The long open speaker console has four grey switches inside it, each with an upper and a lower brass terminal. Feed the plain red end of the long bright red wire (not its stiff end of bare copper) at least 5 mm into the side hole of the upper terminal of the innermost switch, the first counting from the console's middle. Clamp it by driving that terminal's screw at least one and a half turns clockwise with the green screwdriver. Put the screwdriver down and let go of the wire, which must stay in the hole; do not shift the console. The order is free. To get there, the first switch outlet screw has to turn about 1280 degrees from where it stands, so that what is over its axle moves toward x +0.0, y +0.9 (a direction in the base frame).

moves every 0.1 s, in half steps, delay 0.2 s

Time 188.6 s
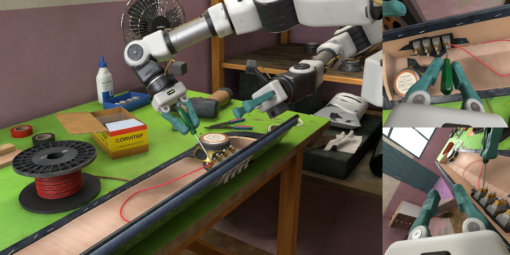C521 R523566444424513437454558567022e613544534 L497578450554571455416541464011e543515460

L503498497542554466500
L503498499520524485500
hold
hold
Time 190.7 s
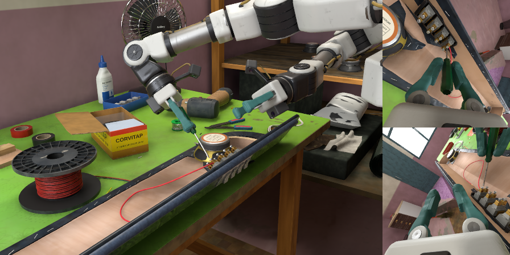C521 R523566444424513437454558567022e613544534 L497579451554571454503444417011e544520460

L501500498433412556500
L502500496433412556500
L503498497445430545500
L503500497469460525500
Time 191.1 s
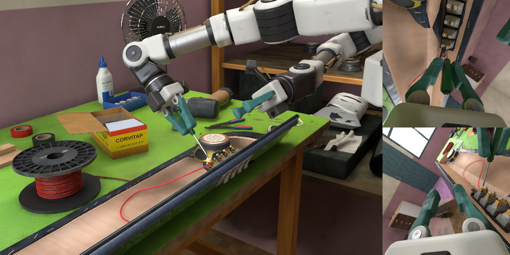C521 R523566444424513437454558567022e613544534 L496579451554571455563430466011e544522460

L507500499503504497500
L507498499535546472500
L507496499556574453500
L506496501566584446500
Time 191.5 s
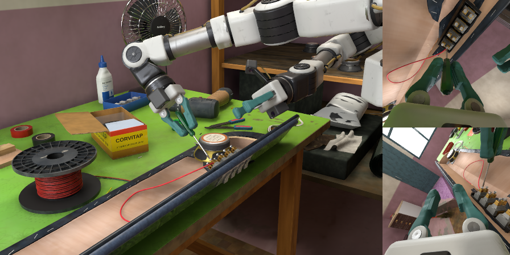C521 R523566444424513437454558567022e613544534 L496579450554570454567431473011e544522460

L507496499567586444500
L507496499568588445500
L507496499566586446500
L507496499567588444500
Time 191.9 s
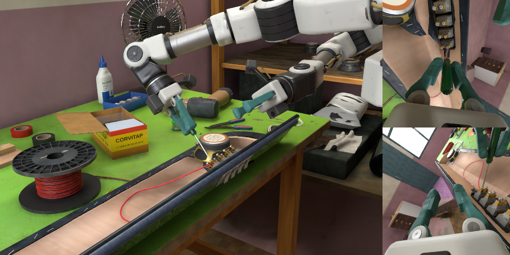C521 R523566444424513437454558567022e613544534 L497579450554571454503444417011e545520461

L505496498567588443500
L504496495567588443500
L504496495567586444500
L504496495568586445500
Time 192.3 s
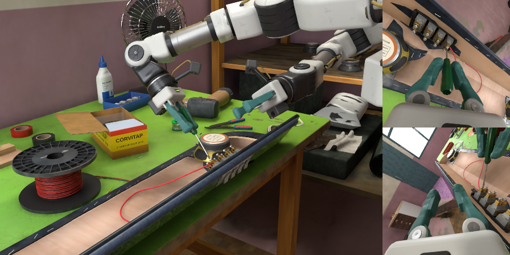C521 R523566444424513437454558567022e613544534 L497579450554570454447486416011e544518461

L504496495567586444500
L503496497567588443500
L502498496567586444500
L502498496569588443500
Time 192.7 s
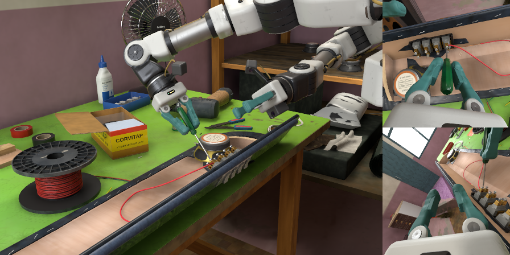C521 R523566444424513437454558567022e613544534 L497578450554571454416540463011e544516461

L501498498555570455500
L500496500531540475500
L501496503497496503500
L503496503465454530500
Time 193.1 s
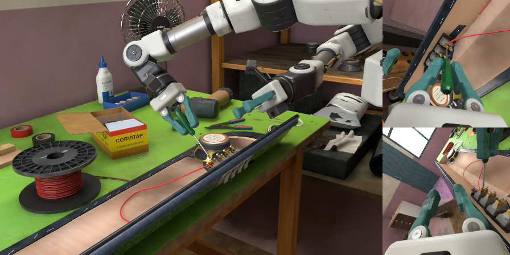C521 R523566444424513437454558567022e613544534 L497578449554571455429567519011e542515459

L505496502444426547500
L505496502434416554500
L505498502433412556500
L505500502433414556500
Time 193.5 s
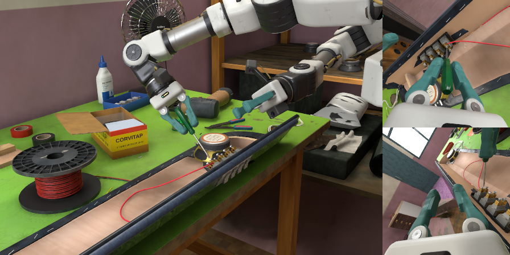C521 R523566444424513437454558567022e613544534 L497578450554571455416546470011e543516460

L504500502433412557500
L504500502433414556500
L503500503433412556500
L504500502432412555500
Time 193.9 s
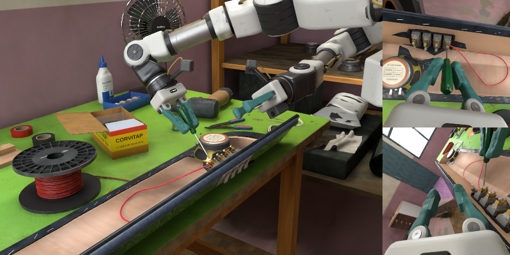C521 R523566444424513437454558567022e613544534 L497578450554571455442493419011e544518461

L501500503433414556500
L500500500433414556500
L500500500433412557500
L501498498433412556500
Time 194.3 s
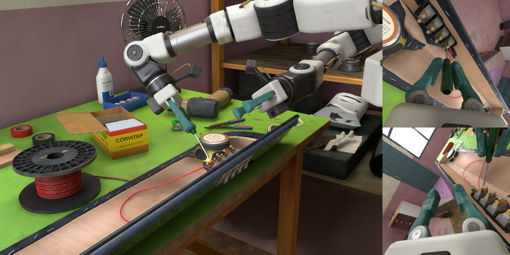C521 R523566444424513437454558567022e613544534 L497579451554571454503444417011e544521461

L501500498433412556500
L501500498433412556500
L503500499445430545500
L506500496469460525500
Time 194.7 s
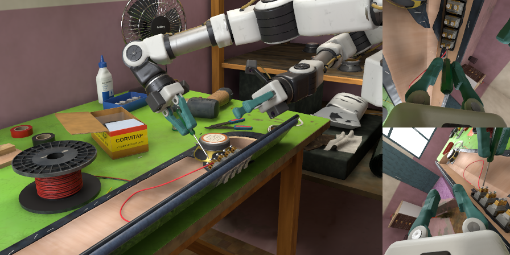C521 R523566444424513437454558567022e613544534 L496579451554571455563430467011e544522460

L508498497503504497500
L507498499535546470500
L506496501556574453500
L506496501566586446500e494486499
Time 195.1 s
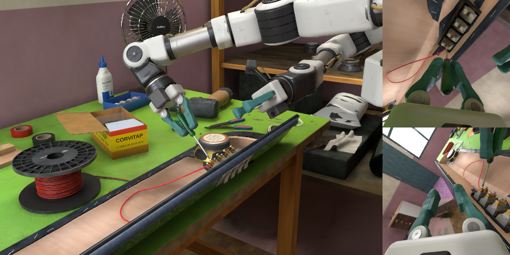C521 R523566444424513437454558567022e613544534 L497579450554571455568431474011e545523461

L506496501567586444500
L507496499567586444500
L507496499567586444500
L505496498568586445500
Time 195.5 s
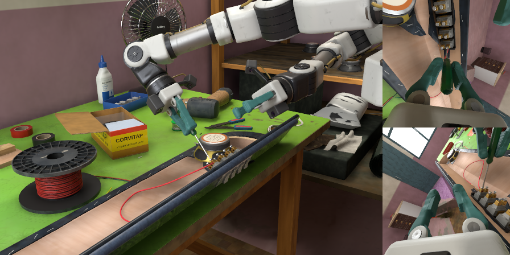C521 R523566444424513437454558567022e613544534 L497579451555570454511440421011e544520461

L505496498568588445500
L504496495568588445500
L506494496567588444500
L504496495567588444500
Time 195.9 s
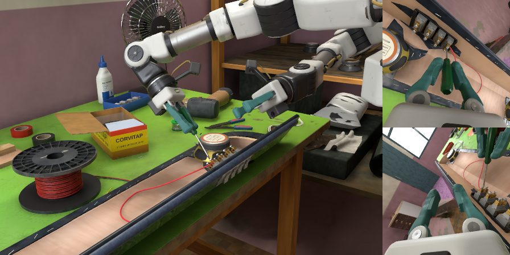C521 R523566444424513437454558567022e613544534 L497579450554571455448486416011e544517461

L504496495567586444500
L502496495567586443500
L502498496567588443500
L502498496567588444500
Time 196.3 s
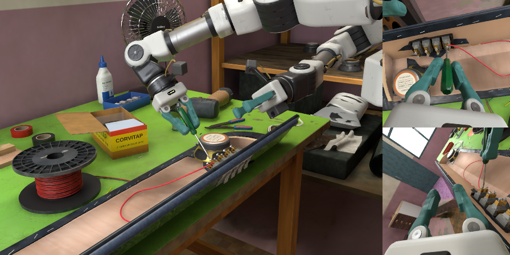C521 R523566444424513437454558567022e613544534 L497578450554571454416540463011e544515460

L503498497555570456500
L503498497531538475500
hold
L504498500501502498500
